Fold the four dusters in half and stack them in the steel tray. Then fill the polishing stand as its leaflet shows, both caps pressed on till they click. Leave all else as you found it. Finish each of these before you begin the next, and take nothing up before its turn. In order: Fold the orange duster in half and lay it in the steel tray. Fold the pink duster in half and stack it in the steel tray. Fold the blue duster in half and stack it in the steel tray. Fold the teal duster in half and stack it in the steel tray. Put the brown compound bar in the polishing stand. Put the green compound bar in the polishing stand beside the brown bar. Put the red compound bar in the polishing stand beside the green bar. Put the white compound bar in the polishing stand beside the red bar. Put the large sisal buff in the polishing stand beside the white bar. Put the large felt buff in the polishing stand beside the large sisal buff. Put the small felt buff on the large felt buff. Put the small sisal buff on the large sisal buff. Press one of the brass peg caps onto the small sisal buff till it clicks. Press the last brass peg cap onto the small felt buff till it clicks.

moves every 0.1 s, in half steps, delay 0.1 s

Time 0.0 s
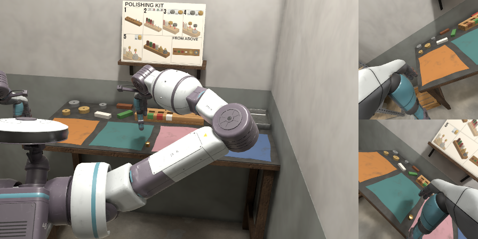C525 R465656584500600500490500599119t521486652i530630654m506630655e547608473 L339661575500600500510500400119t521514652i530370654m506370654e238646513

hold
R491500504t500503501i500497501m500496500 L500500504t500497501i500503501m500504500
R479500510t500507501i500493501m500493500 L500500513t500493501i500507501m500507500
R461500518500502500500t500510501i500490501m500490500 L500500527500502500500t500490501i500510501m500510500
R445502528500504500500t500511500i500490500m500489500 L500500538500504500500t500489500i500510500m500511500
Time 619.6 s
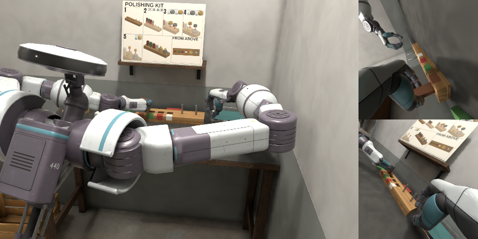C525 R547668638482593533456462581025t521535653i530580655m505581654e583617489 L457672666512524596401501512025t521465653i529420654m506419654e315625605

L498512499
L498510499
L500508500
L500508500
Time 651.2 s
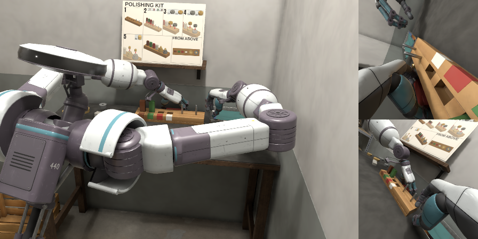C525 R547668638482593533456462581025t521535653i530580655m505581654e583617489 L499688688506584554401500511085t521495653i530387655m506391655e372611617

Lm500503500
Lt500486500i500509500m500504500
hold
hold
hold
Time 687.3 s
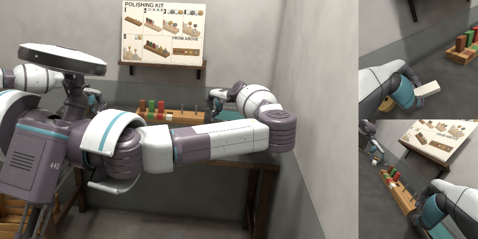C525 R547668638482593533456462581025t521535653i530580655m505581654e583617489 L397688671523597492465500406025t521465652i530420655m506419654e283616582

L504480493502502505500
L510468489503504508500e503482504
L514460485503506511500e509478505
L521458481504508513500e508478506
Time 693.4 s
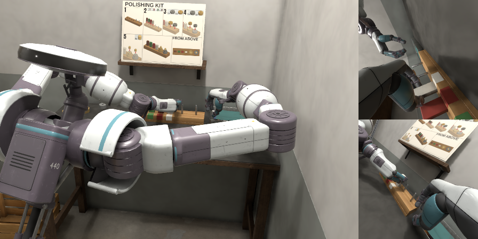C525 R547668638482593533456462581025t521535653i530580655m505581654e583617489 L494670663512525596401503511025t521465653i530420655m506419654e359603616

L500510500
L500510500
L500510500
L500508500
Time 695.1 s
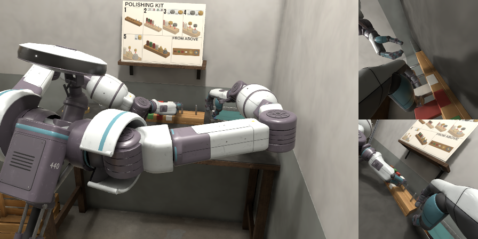C525 R547668638482593533456462581025t521535653i530580655m505581654e583617489 L494674663512525596401503511025t521466653i529421654m506420653e360606616

Lt500501500i500499500m500499500
hold
Lt500501500i500499500m500499500
L500500500i500499500m500499500
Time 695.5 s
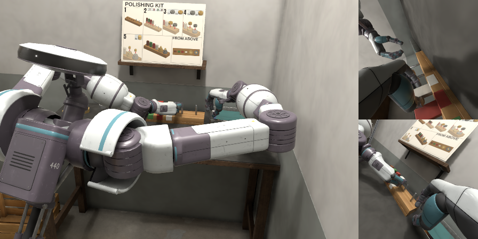C525 R547668638482593533456462581025t521535653i530580655m505581654e583617489 L495674663512525596401503511028t521468653i529419655m506418654e360606616

Li500499500
hold
L501500498
L499498488t501501500
L498494477
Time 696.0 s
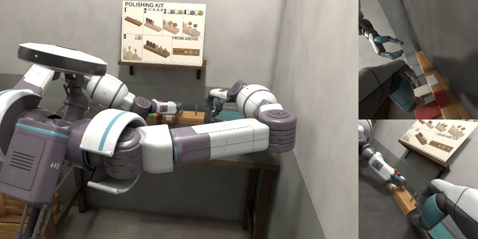C525 R547668638482593533456462581025t521535653i530580655m505581654e583617489 L495674662512525596401503511030t521468653i529418655m506417654e360606616

L499492472
L499492472i500498500
L498494474t500499500m500499500e505490498
L498494477
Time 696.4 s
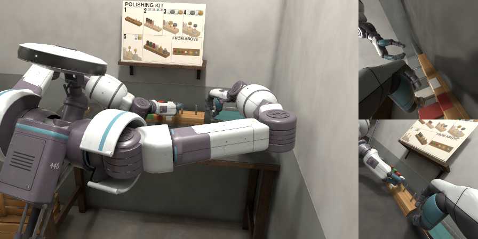C525 R547668638482593533456462581025t521535653i530580655m505581654e583617489 L494673657512525596401503511031t521469653i529418655m506417654e360605616

L499496484
Lm500499501
hold
hold
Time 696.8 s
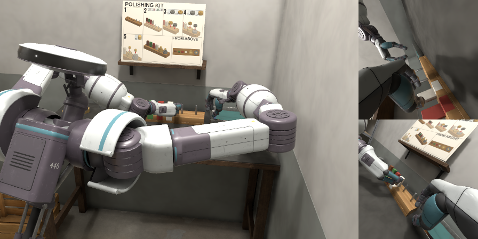C525 R547668638482593533456462581025t521535653i530580655m505581654e583617489 L494672654512525596401503511031t522468653i529416655m506416654e360604616

R504498502 L493498496497496501500t500504500i500496500m500496500
R507498504500502500500 L483496494493494501500t500508501i500492500m500493500
R511498505 L474492489488490501500t500511501i500490500m500490500
R512498506501502498500 L463488488487486500500t500511500i500489500m500489500
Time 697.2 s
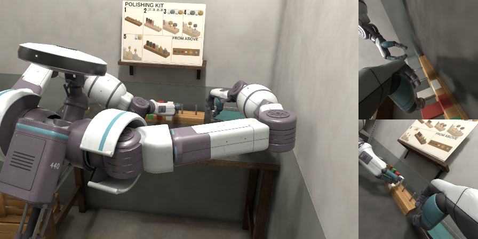C525 R548668639482593533456462582025t521535653i530580655m505581654e583617489 L492672653509528596400503508042t521473653i530411655m506411655e359603616

R516498508501504498500 L455486486482482500500t500511500i500489500m500489500e480470492
R518498509 L448486487479480501500t500511500i500489500m500489500e476466490
R520498508500504500500 L446484486479480501500t500512500i500489500m500489500e470466489
R519498507500504500500 L446488488478480500500t500510500i500491500m500491500e465472489
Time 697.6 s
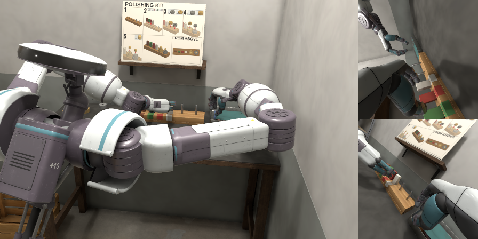C525 R552667640484593534458462582025t521535653i530580655m505581654e583617490 L481669650497540591400503495069t521486654i530397655m505397655e354597614

R516496508501504498500 L443488493478480500500e463476488
R516498508501504498500 L443490498478478500500e465482489
R514500507501504498500 L442492504479480498500e462484487
R514500507501504498500 L443496507479480496500e455492488
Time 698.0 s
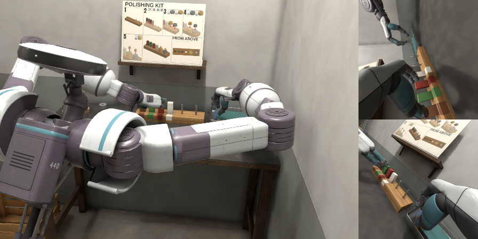C525 R556667642485593535460462584025t521535653i530580655m505581654e582617491 L468667648484555582402501480084t521494654i530390655m505390655e346592612

R512498506 L438496511481480493500e446496486
R509498505500502500500 L435498512483482489500e438504484
R509498505500504500500 L433496513481482488500e431506480
R509500505 L432498514481482488500e437508479
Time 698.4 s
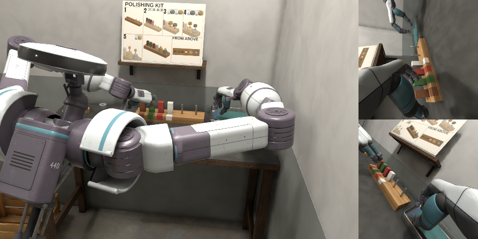C525 R558666643486593535462462584025t521535653i530580655m505581654e582616491 L454667650477567571406504467084t521495654i530390655m505390655e335592609

R509500505 L431498516483482489500e433510477
R508498506500502500500 L430498518483482489500e432510474
R507498504 L428498517481482488500e436510472
R505500503501502498500 L427498519481482488500e437512470
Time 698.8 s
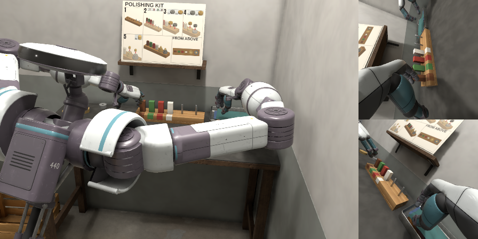C525 R560666644487593535463462585025t521535653i530580655m505581654e582616492 L439667653475577558412506454084t521495654i530390655m505390655e320594604

R505498503 L428498522481482488500e440512469
R507498504500502500500 L428500522481482488500
R507498504500502500500 L428500522483482489500e441532470
R507500504498502499500 L428500522483482489500e441542470
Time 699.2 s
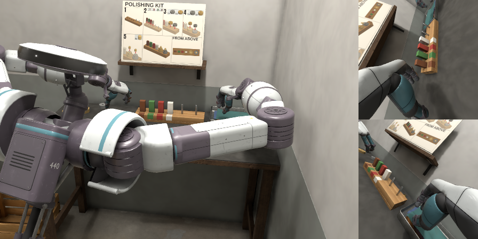C525 R562666645488593536464462585025t521535653i530580655m505581654e582616492 L423667657475587543419506441084t521495654i530390655m505390655e306597597

R508500506 L430500522480482490500e450528470
R508498506501502498500 L431500525481482488500e457514469
R509498505501504498500 L434500524483482489500
R512496504 L434498524483482489500
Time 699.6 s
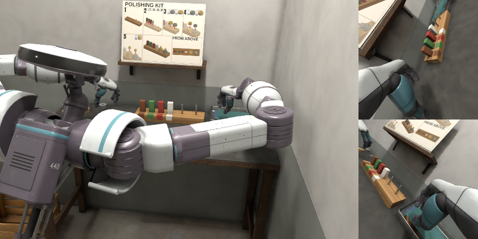C525 R563666646489593536465463586025t521535653i530580655m505581654e582616493 L408668662478594528428504430084t521495654i530390655m505390655e294603590

R512500504500502500500 L436500523483484489500
R512500506500502500500 L440504525486484488500
R514498507500504500500 L441510528488484489500e473512477
R514498507501504498500 L442514531490486488500e477512479
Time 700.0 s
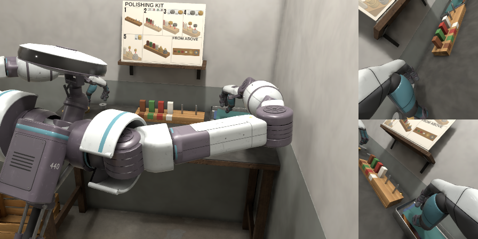C525 R566666647490593536466463587025t521535653i530580655m505581654e582615494 L395668666484598514438501422084t521495654i530390655m505390655e287607584

R516498508501504498500 L444518534493486487500e479514480
R518502509500504500500 L446528540493486487500e483516485
R521498511500504500500 L449532543492486489500
R521496511501504498500 L450534544494486490500
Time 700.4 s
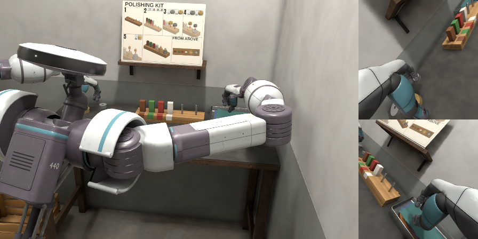C525 R570665649491593537469463587025t521535653i530580655m505581654e581615495 L383673674492599506446501416084t521495654i530390655m505390655e282610580

R518498509501504498500 L454532542496488491500
R516496508501504498500 L461528536496490491500
R512498506 L472522528497492492500
R509500505500502500500 L481516519498494495500
